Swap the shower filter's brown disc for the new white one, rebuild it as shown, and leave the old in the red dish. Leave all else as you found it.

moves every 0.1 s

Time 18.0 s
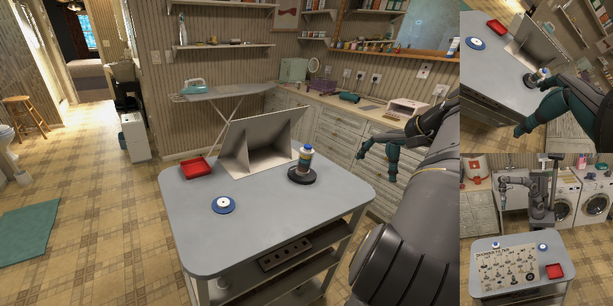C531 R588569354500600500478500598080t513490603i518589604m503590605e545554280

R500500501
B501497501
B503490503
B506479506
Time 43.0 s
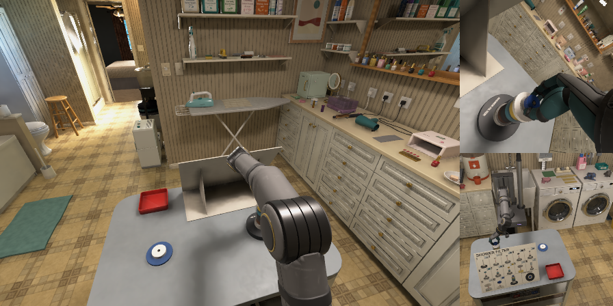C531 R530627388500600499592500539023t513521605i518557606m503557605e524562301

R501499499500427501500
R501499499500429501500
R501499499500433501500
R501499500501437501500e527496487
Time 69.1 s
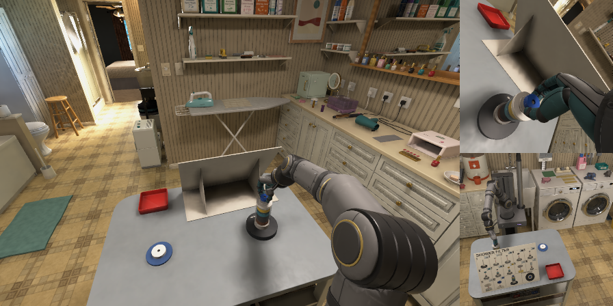C531 R530626388501600499447502585023t513522604i517558605m504557605e546558291

R499497501500426502500
R500497501501425502500
R500498501501426501500
R500498501500427501500
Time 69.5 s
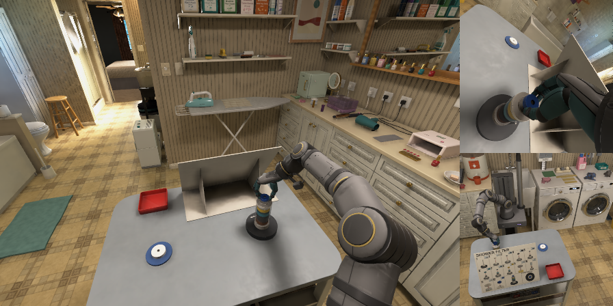C531 R530626388500600501402500519023t514521604i518558605m504556605e559573305

R500499500500442500500
R500499499499464500500
hold
hold
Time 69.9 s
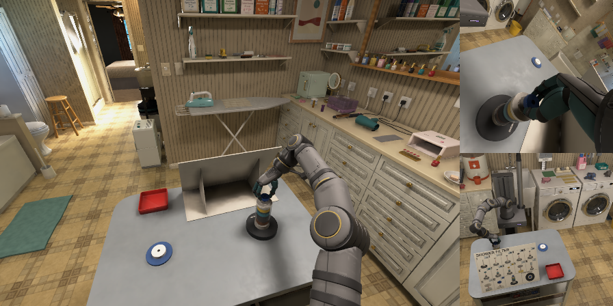C531 R530626388499600501403500478023t514521604i518558605m504556604e554587319

Rt500511497i500491498m500499500
hold
R500499500
R500493500500501500500m500498499
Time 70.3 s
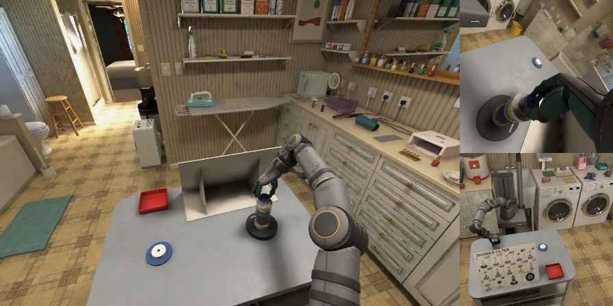C531 R530626388500600500403500477024t513521604i518558605m504557605e554587319

R500487500500503500500
R503482499500507500500
R507482497500510500500
R516489493500513500500
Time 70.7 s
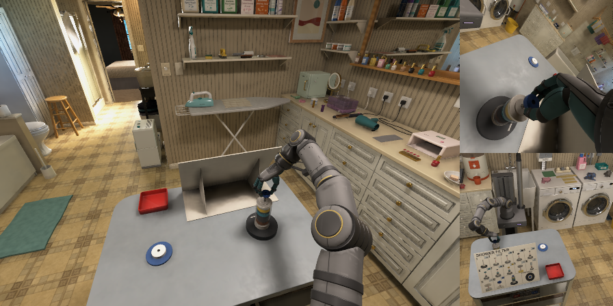C531 R531620387500600500401500485024t513521604i518558605m504557605e554585318

R523498489500516500500
R528507486500520500500
R530513485500523500500
R529516485500524500500
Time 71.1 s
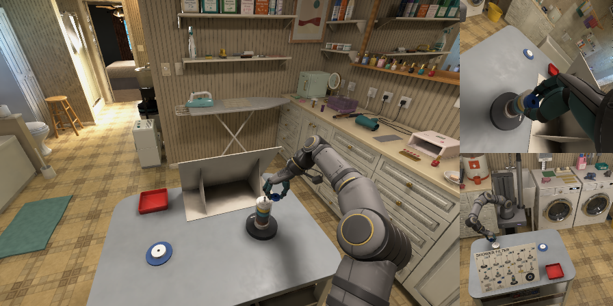C531 R540623383500600500400500507024t513521604i518558605m504557605e561577308

R528518486500525500500t501512497i499490497
R527518487500525500500t501511497
R525519488500525500500
R524519488500525500500
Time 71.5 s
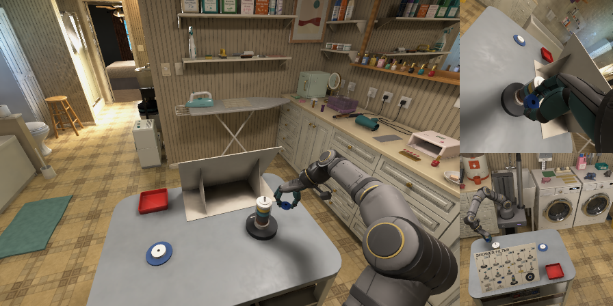C531 R548629379500600500406500534024t513521604i518558605m504557604e565571297

R523520488500525500500i499491498
R522521489500525500500
R522521490500524500500
R521522490499524500500
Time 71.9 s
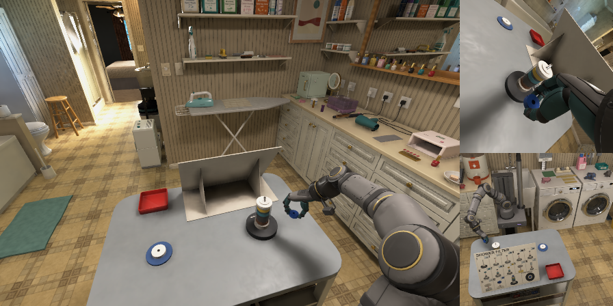C531 R555635376500600500419500558024t513521604i517558605m503557604e565566290

R521523490499524500500
R519524490500525500500
R519525491500525500500
R518527491500525499500
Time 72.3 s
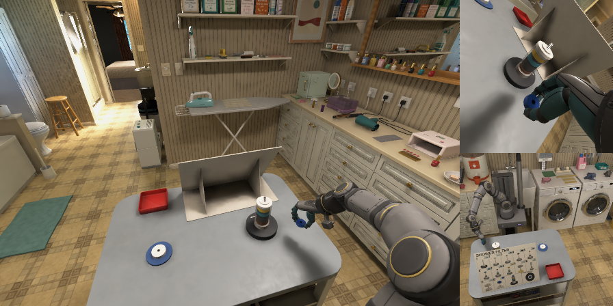C531 R562643373500600500438500578024t513521604i517558605m503557604e565564285

R518530492500525499500
R516533493500525500500
R514536493500524500500
R510537495500522500500t502513497i500489497
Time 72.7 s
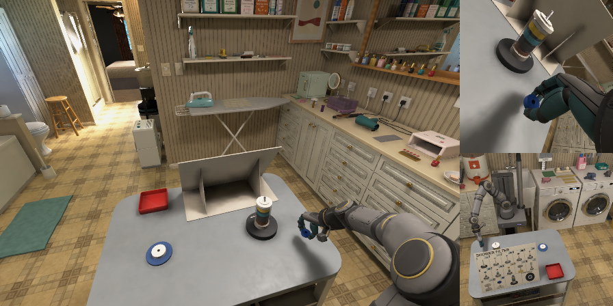C531 R567654370500600500462500592024t513521604i517558605m503557604e565563284

R507535497500518499500t502515496i500488496m500497499
R503527499500513499500t502517495i500486496m500496499
R501519500i499487496
R500511500t503519495i499486496m500495499
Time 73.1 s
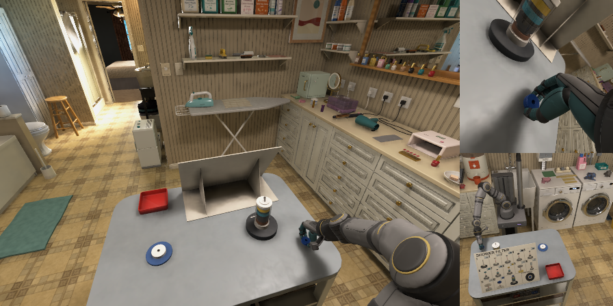C531 R568663369500600500475500597023t513521604i518557605m503556604e566565286

R500506500500501500500t502511498i499491498m500498500
Rt500503500i500497500m500499500
Rt499499500i501500500m500501500
Rt500499500i500501500m500502500
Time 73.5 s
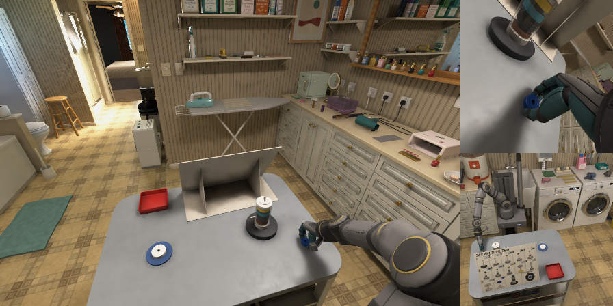C531 R568663370500600500476500597025t513520604i518558606m503557605e567566286

Rt500498500i500502500m500503500
Rt500498500i500503500m500503500
hold
Rm500502500
Rt500499500m500502500
Rt500499500
hold
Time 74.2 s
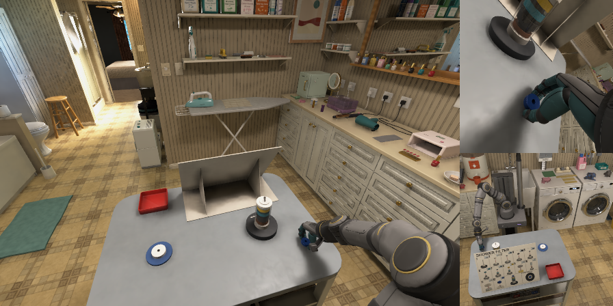C531 R568664369500600500475500597033t513517604i518562605m503562605e567566286

Rt500499500i499501500
hold
Rm500501501
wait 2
R500494500
R499487501500501500500t500497500i500502500m500502500
R498476501500503500500t500492500i500508500m500508500
R495467502500504500500t500486500i500513500m500513500
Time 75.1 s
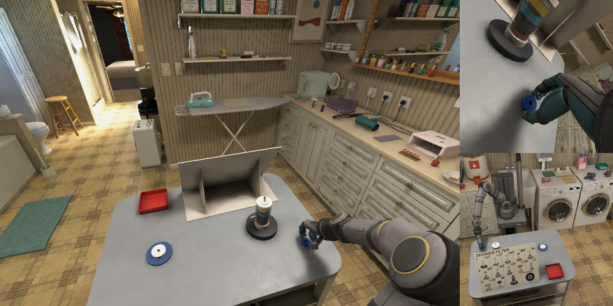C531 R568661369500600500476500597039t513514604i517565606m503565606e565564285

R490458505500506500500t500484500i500515500m500515500
R483451509500508500500
R474448513500510500500
R466447517500511500500
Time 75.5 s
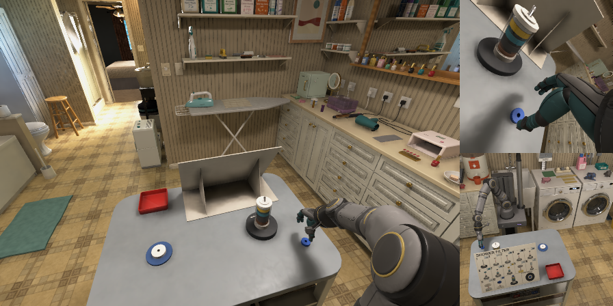C531 R564646372500600500484500599068t513499604i517580606m503580606e553557283

R460449519500512500500i500501500
R457452522500512500500
R453456523500512500500
R452460524500512500500
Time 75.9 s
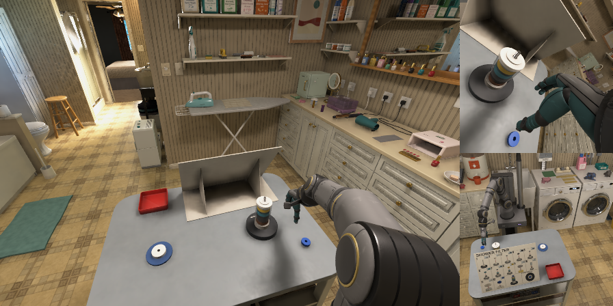C531 R551630378501600500497500600070t513498604i517581606m503580606e540553281

R453467523500511500500
R456473522500510501500
R462482519500507501500
R469490516500505501500
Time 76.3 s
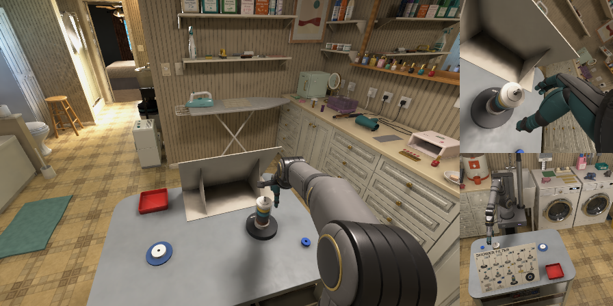C531 R536621385500600500508500600070t513498604i517581606m503580606e536553283

R478498511500503500500
R486503507501503500500
R493504504
R497504502
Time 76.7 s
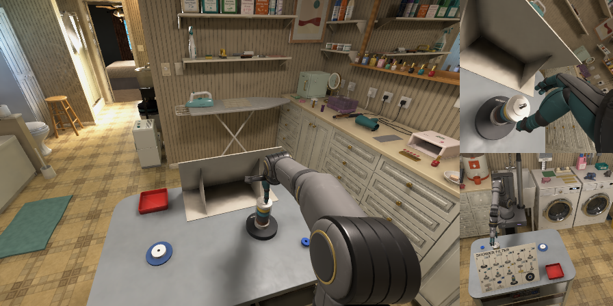C531 R530621388500600500512500599070t513498604i517581606m503580606e536554286

R500502501500500500500
hold
hold
hold
R500506500
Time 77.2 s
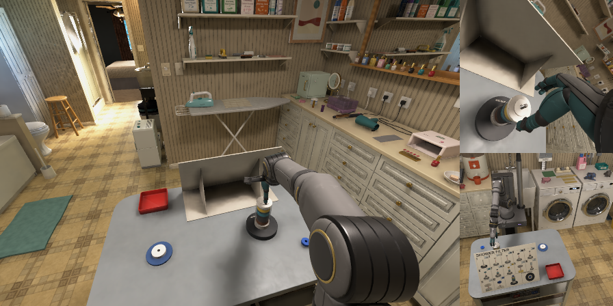C531 R530621388500600500512500599070t513498604i517581606m503580606e536554286

R500513500
R500522500
R501526500
R501523500
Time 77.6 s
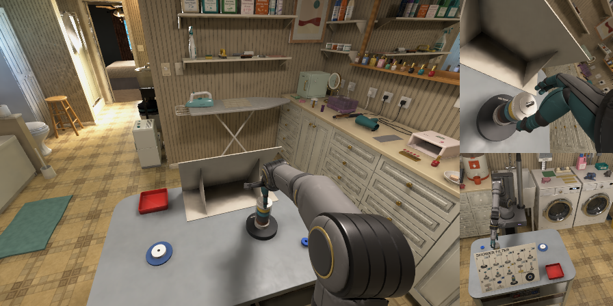C531 R530628388500600500512500599070t513498604i517581606m503580606e536555287

R500518500
R500511500
hold
hold
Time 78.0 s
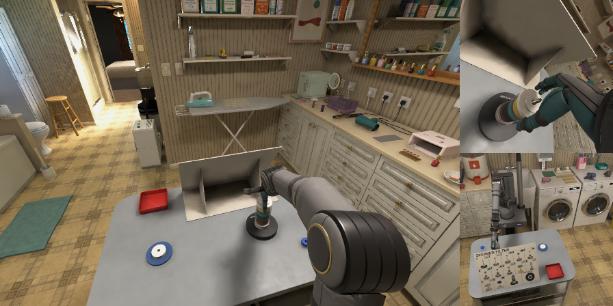C531 R530631388500600500512500599070t513498604i517581606m503580606e536555289

Rt500503500i500498500m500498500
Rt500509500i500493500m500492500
Rt500512500i500489500m500489500
Rt500512500i500489500m500489500
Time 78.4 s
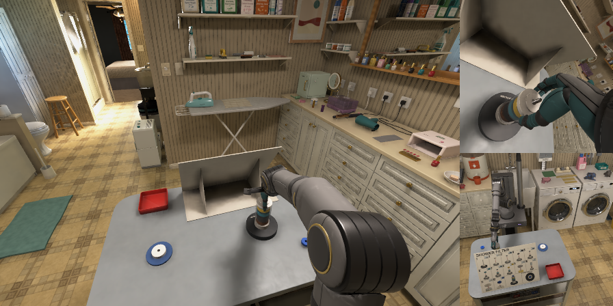C531 R530632388500600500512500599053t513507604i517572606m503572606e536555289

Rt500502500i501500500m500499499
Rt500505500i500499500m501499499
Rt500511500i500496500m501497499
Rt500513499i500493499m500495499
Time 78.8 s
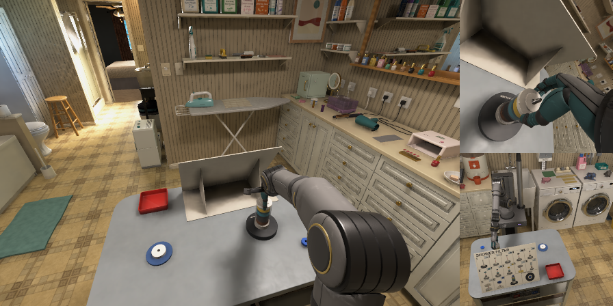C531 R530631388500600500512500599050t513509605i518571606m504572605e536555289

hold
Rt501513498i500492499m500492499
hold
Ri499492500
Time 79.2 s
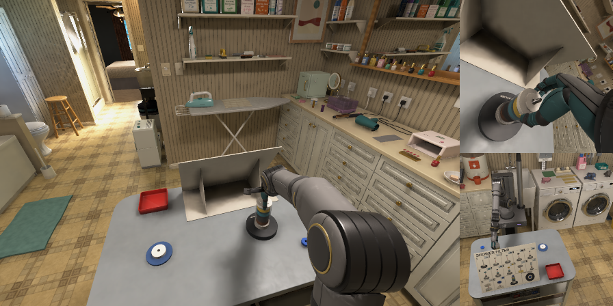C531 R530632388500600500512500599049t513509604i518570605m503571605e536555289

Rt500514499
hold
hold
R500493501
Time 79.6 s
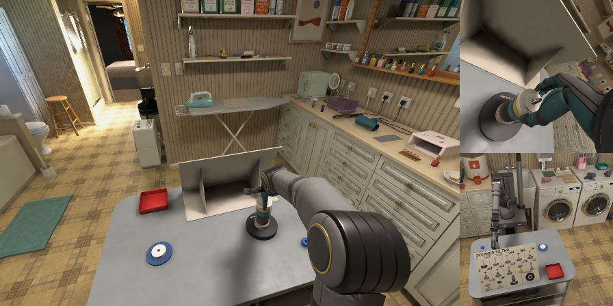C531 R530631388500600500512500599049t513509605i517570605m503571605e536555289

R500485501500499500500
R500475501500497500500
R500469500500494500500
R498471497500493500500
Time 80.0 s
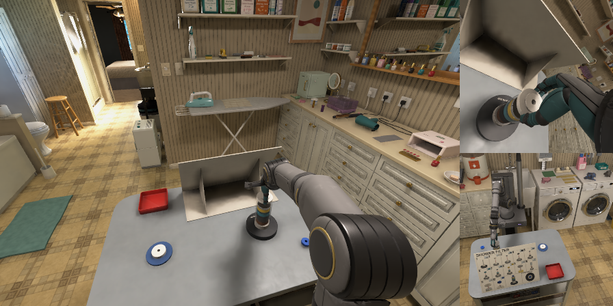C531 R530624388500600500508500600049t513509605i517570605m503571605e536555287

R494477493500492500500
R488490486500491500500
R481502480500489500500
R475517474500486501500
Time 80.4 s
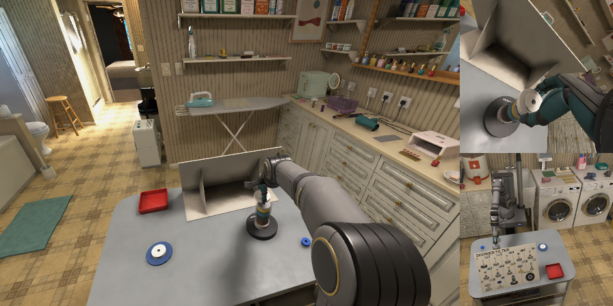C531 R526621383501600500498500600049t513509605i517570605m503571605e535553282

R472528470499482500500
R472540469499479500500
R473547470499476500500
R477555474500475501500e513503510
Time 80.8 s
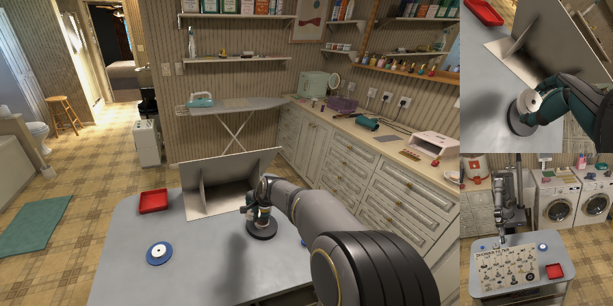C531 R517633373501600500474500597049t513509605i517570605m503571605e533552279

R480559478500475501500e525508521
R485561483500477500500e536513531
R488559488500479500500e540519536
R492552493500483500500
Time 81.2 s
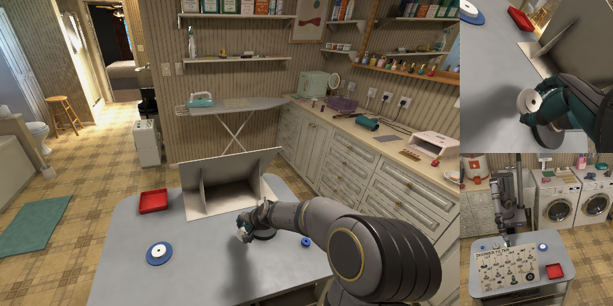C531 R512653368500600500451500587049t513509605i517570605m503571605e542555287

R495544496500487501500
R499532498500492500500
R500522499
R500512500
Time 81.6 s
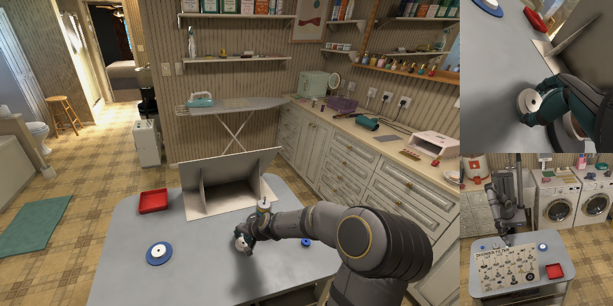C531 R511663367500600500443500582049t513509605i517570605m503571605e550562295

Rt500511499i501494500m500496500
Rt500504500i500498500m500498500
R501501500t500499500i500501500m500501500
Rt500499500i499502500m500501500
